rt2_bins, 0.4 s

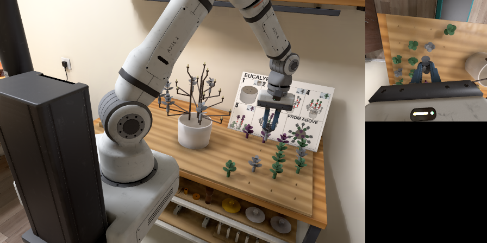R 459 -318 1059, -1 -1 -100, -18 98 -1, 19. Base. Camera -368 -353 1466, 80 36 -48, 44 -90 5

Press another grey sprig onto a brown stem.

0 172 186 155 129 127 119 255 128 128 128
